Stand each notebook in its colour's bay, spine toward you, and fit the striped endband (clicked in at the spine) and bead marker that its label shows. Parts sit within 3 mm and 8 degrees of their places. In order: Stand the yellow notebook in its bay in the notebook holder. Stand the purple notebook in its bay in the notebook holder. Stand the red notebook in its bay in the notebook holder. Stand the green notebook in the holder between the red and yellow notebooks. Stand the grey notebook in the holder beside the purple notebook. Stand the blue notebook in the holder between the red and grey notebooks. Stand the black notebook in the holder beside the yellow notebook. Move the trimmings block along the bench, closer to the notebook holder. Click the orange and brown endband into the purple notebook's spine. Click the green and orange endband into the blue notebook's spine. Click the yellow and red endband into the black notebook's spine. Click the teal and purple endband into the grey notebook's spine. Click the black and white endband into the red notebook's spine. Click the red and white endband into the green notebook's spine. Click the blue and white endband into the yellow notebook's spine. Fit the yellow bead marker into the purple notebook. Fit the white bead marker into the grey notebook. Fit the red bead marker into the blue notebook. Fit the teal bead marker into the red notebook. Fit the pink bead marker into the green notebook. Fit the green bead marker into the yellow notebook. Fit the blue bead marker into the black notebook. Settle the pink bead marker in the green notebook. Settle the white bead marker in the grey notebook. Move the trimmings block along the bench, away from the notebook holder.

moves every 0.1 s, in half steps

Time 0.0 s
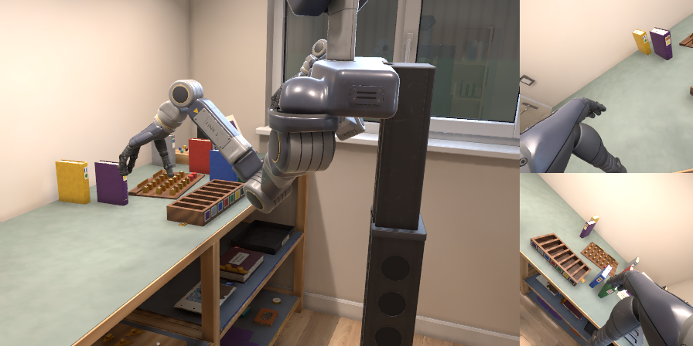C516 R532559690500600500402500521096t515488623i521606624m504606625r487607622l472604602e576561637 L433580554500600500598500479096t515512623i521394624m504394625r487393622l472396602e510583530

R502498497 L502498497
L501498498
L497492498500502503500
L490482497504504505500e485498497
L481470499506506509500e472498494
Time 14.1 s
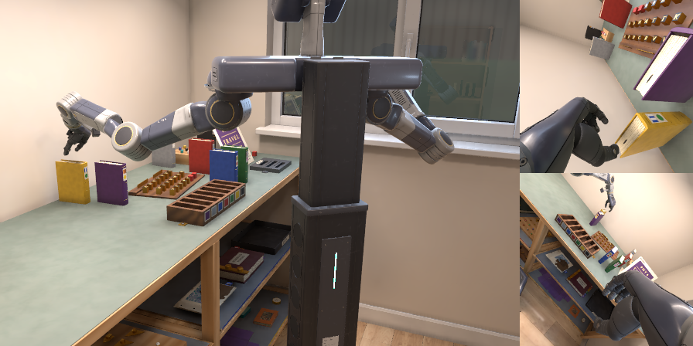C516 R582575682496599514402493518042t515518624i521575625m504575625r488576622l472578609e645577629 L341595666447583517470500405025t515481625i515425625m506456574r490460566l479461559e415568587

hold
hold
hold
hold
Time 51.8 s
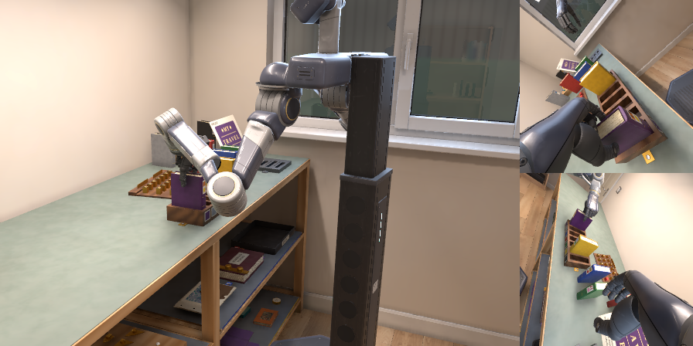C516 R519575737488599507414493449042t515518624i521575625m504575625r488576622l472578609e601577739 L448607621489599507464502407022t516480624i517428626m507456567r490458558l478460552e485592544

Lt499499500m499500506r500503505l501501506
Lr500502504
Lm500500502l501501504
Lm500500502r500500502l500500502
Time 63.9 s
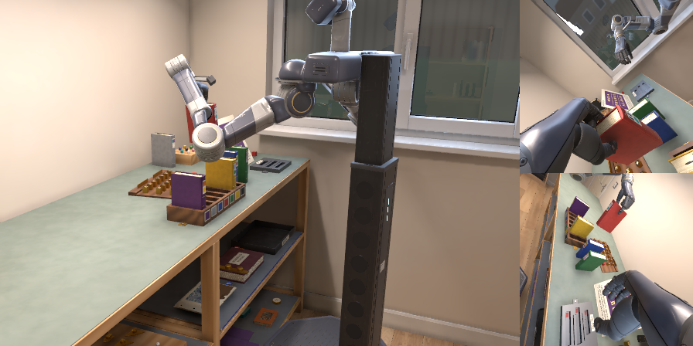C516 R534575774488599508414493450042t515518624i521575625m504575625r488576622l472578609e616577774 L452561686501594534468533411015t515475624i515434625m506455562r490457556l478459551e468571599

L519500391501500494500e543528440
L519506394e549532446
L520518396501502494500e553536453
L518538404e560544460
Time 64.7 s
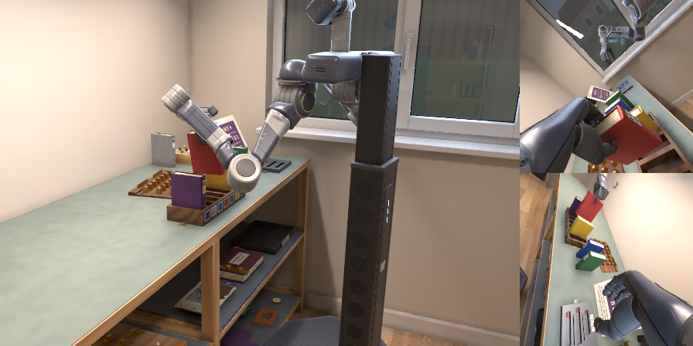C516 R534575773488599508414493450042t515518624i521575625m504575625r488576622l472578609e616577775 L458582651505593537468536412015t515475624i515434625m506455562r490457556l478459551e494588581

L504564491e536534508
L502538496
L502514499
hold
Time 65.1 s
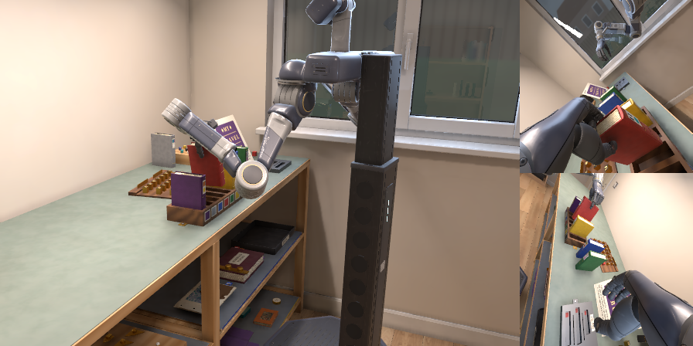C516 R534575774488599508414493450042t515518624i521575625m504575625r488576622l472578609e616577775 L458589651506593536468536412015t515475624i515434625m506455562r490457556l478459551e500594582

hold
hold
Li506530488
hold
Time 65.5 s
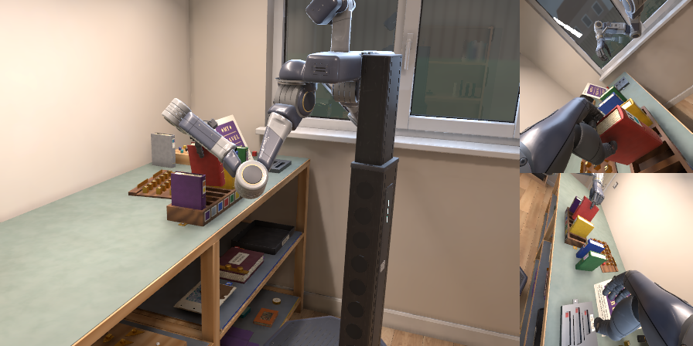C516 R534575774488599508414493450042t515518624i521575625m504575625r488576622l472578609e616577775 L458589651506593536468536412015t515475624i515434625m506455562r490457556l478459551e499594582

hold
hold
hold
hold
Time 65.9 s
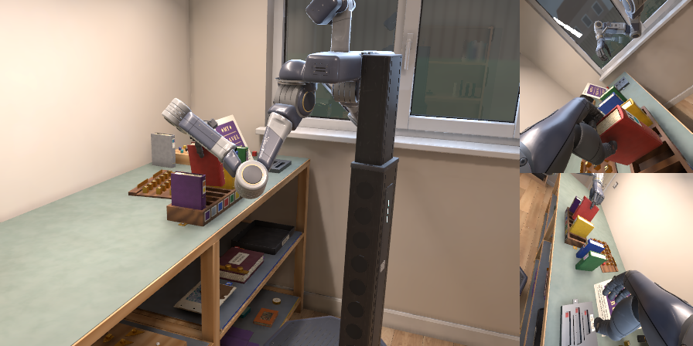C516 R534575774488599508414493450042t515518624i521575625m504575625r488576622l472578609e616577775 L458589651506593536468536412015t515475624i515434625m506455562r490457556l478459551e499594582

hold
L504492502494500499500
L505488504489502497500
L505496504489502497500
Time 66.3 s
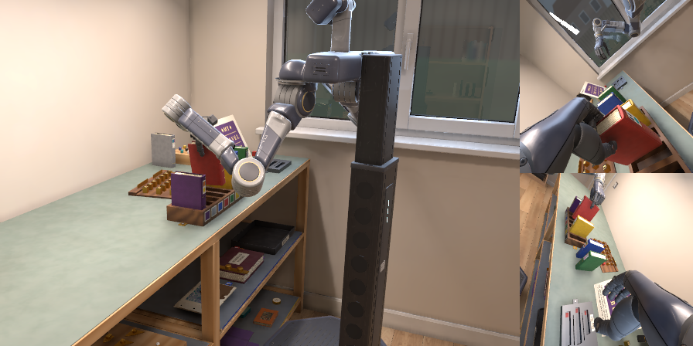C516 R534575774488599508414493450042t515518624i521575625m504575625r488576622l472578609e616577775 L459588651507595531468531411015t515475624i515434625m506455562r490457556l478459551e497592582

L502504503493502497500
hold
hold
L502498496
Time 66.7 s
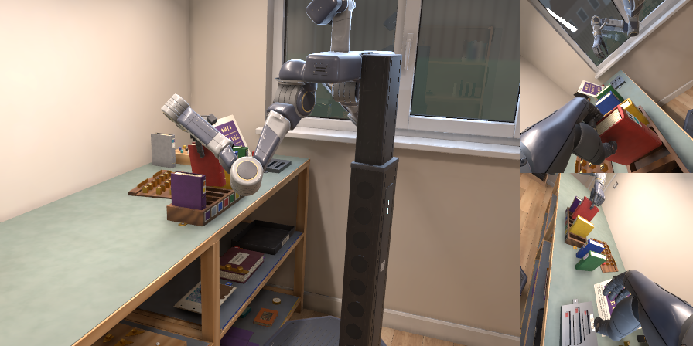C516 R534575774488599508414493450042t515518624i521575625m504575625r488576622l472578609e616577775 L459589651508595529467530410015t515475624i515434625m506455562r490457556l478459551e496591582

hold
hold
hold
hold
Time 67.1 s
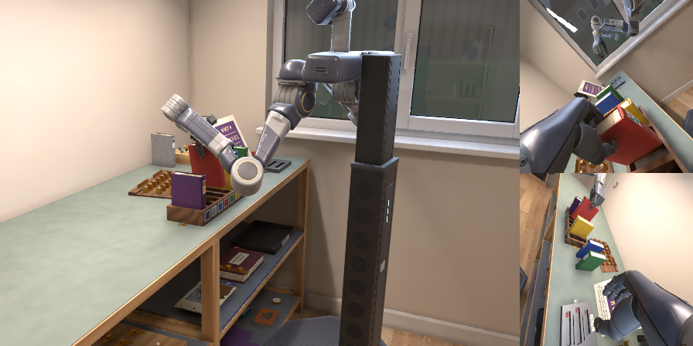C516 R534575774488599508414493450042t515518624i521575625m504575625r488576622l472578609e616577775 L459589651508595529467530410015t515475624i515434625m506455562r490457556l478459551e496591582

hold
L502510499498500501500
L502524499497502499500
L502524499
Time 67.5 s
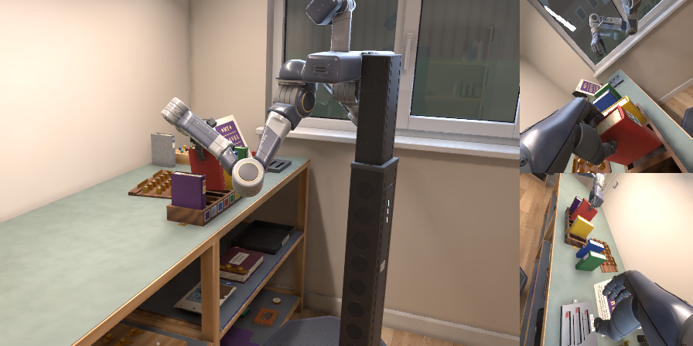C516 R534575774488599508414493450042t515518624i521575625m504575625r488576622l472578609e616577775 L459593651509596528467529410015t515475624i515434625m506455562r490457556l478459551e497592582

L502516499
L502510499
L502506499
L500502496
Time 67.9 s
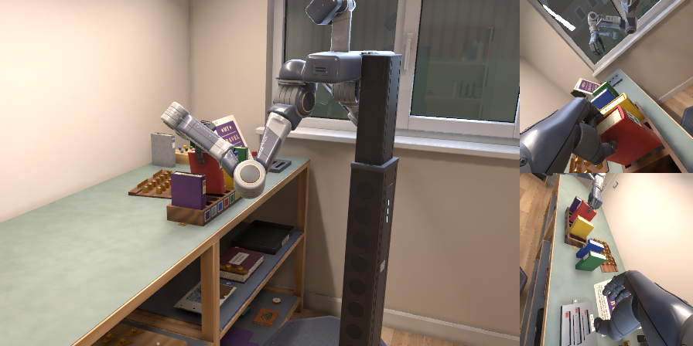C516 R534575774488599508414493450042t515518624i521575625m504575625r488576622l472578609e616577775 L459596651509596528467529410015t515475624i515434625m506455562r490457556l478459551e498594583

L497500495
L494500494
L492500495
L494500499
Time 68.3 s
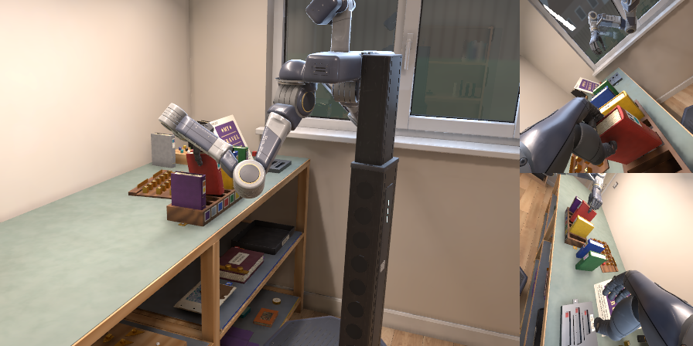C516 R534575774488599508414493450042t515518624i521575625m504575625r488576622l472578609e616577775 L457597651509596528467529410015t515475624i515434625m506455562r490457556l478459551e498593583

L497504502
L500508504498500501500
L506510506498500504500
L515512505496500509500e512506497
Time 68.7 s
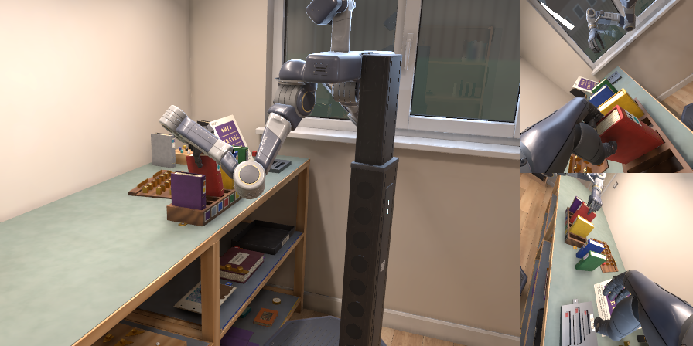C516 R534575774488599508414493450042t515518624i521575625m504575625r488576622l472578609e616577775 L457599652507596527466528410015t515475624i515434625m506455562r490457556l478459551e498594584

L522512505494500513500
L525514506493500516500
L523516507495500515500
L517520504496500509500
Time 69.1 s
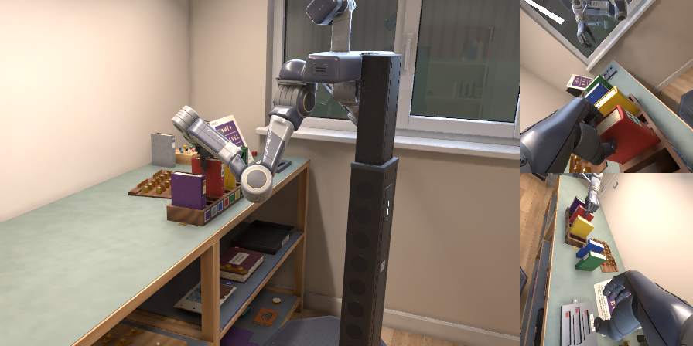C516 R534575774488599508414493450042t515518624i521575625m504575625r488576622l472578609e616577775 L461603653496597523464520409015t515475624i515434625m506455562r490457556l478459551e504597584

L507522500
L502518499
L501512497
hold
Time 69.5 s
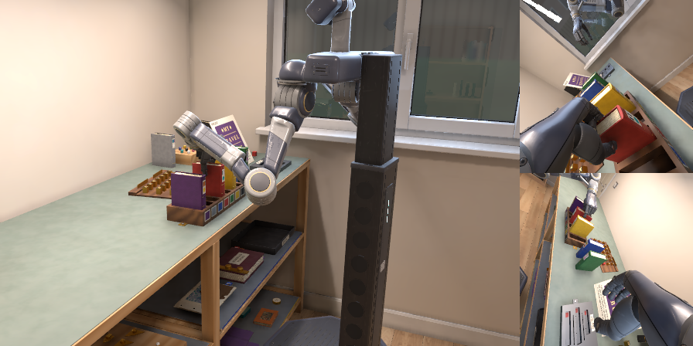C516 R534575774488599508414493450042t515518624i521575625m504575625r488576622l472578609e616577775 L461607653496597522463519409015t515475624i515434625m506455562r490457556l478459551e506600585

hold
hold
L502498499t501482495i502516496
Lt499500500i500501500
Lt500502500i500499500
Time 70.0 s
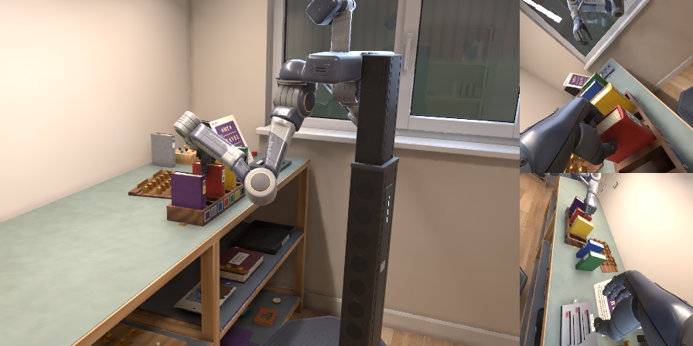C516 R534575774488599508414493450042t515518624i521575625m504575625r488576622l472578609e616577775 L462607653496597522463519409017t514476624i515432626m506455562r490457556l478459551e507600585

Lt500503500i500498500
L502500499t500503500i500496500
Li500496500
Lt500502500i500498500
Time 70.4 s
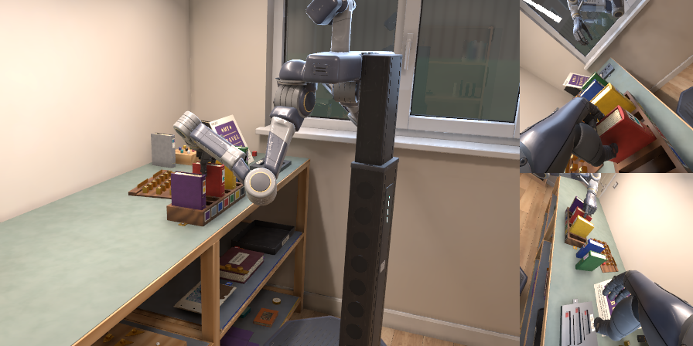C516 R534575774488599508414493450042t515518624i521575625m504575625r488576622l472578609e616577775 L461607653496597522463519409023t514480624i515428626m506455562r490457556l478459551e507600585

Lm500501504r500501502l500501502
Lt501500500m500501506r500502506l500501503
Lt500499500r500501504l501503504
Lt500498500m500500506r500503504l501501505
L502498499m500500506r500502504
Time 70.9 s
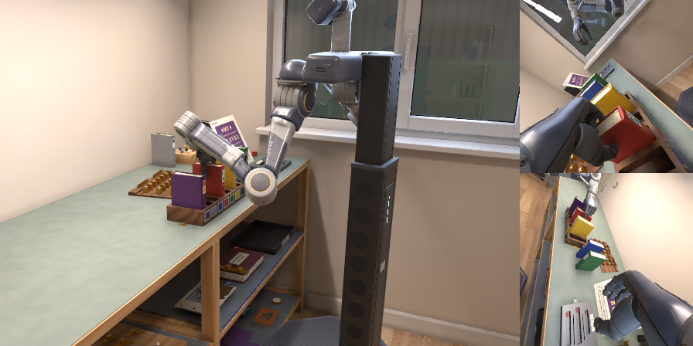C516 R534575774488599508414493450042t515518624i521575625m504575625r488576622l472578609e616577775 L462607653496597522463519409022t515479624i515428626m506456569r490459561l479461555e507600585

Ll500500503
hold
Lr500500502l500500502
Lr500499501
Lr500499501
L502486499r500499501
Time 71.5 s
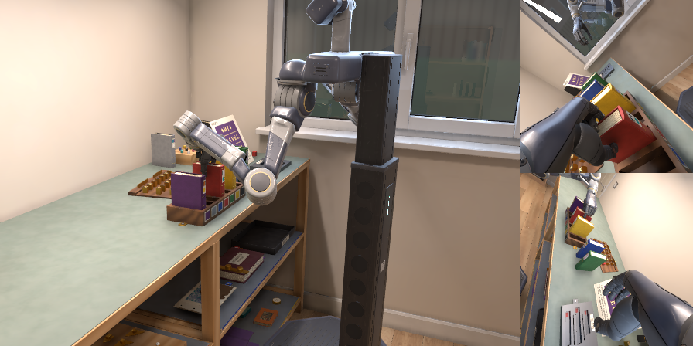C516 R534575774488599508414493450042t515518624i521575625m504575625r488576622l472578609e616577775 L462607653496597522463519409021t515479624i515428626m507456573r490460565l478461560e506600585

L502466499
L502440503t500503500i500496500m500500501e464468485
L505418511e448456481
L510418531498500501500
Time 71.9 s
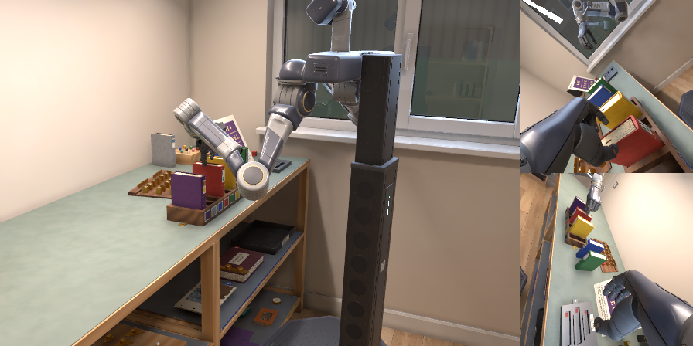C516 R534575774488599508414493450042t515518624i521575625m504575625r488576622l472578609e616577775 L462595654496597522463519409025t515481624i515426626m507456574r490460566l478461560e499593582

L517432558497500502500
L522458581495500503500
L523486594496500505500
L527504599496500505500e449484543
